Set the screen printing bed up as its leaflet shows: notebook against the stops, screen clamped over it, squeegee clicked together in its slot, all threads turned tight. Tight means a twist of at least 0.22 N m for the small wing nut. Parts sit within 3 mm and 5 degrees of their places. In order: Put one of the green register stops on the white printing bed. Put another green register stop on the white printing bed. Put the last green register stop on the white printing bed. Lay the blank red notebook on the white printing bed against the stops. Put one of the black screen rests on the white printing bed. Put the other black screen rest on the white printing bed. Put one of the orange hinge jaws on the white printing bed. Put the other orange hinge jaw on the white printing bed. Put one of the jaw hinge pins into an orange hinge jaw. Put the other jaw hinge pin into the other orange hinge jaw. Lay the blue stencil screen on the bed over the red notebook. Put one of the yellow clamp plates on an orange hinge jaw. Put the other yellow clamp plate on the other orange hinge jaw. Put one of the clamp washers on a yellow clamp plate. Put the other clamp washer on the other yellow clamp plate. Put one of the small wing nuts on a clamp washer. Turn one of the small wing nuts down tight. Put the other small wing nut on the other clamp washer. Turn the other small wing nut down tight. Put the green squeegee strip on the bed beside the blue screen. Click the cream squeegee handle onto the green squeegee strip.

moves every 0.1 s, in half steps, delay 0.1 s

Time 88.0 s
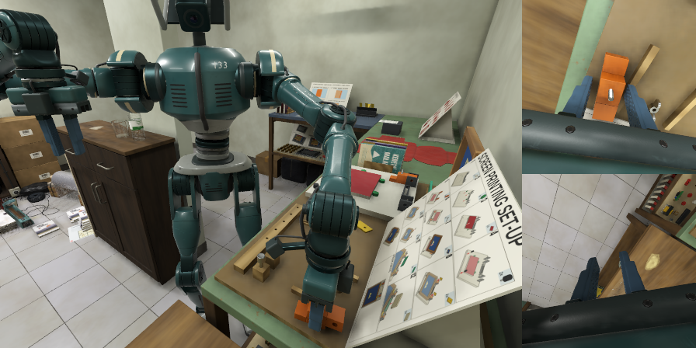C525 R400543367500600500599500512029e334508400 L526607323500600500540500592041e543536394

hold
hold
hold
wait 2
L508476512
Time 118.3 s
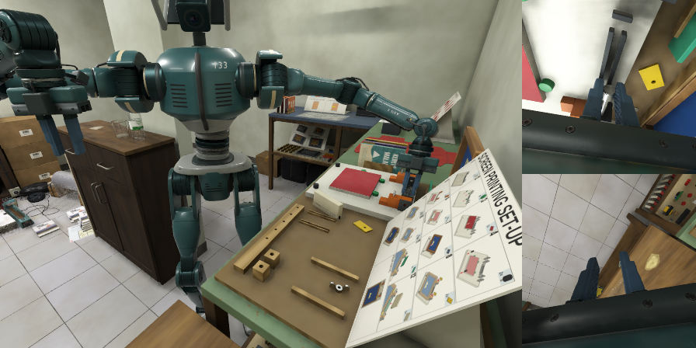C525 R400543367500600500599500512029e334508400 L622602426483596476582500443016e581525489

L503502505
L506502503
hold
L501502496e498508500
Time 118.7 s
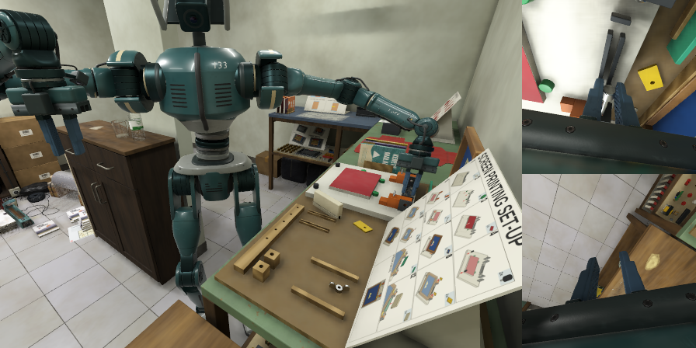C525 R400543367500600500599500512029e334508400 L622602426483596476582500443016e581525489

L495502493e500508498
L495502493
hold
L498502498
hold
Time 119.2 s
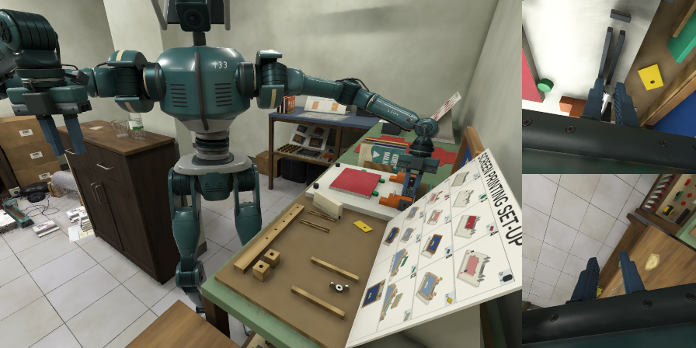C525 R400543367500600500599500512029e334508400 L622602426483596476582500443016e581526489

hold
L502502500
L503502505
L503504505
L502506502
L498506498
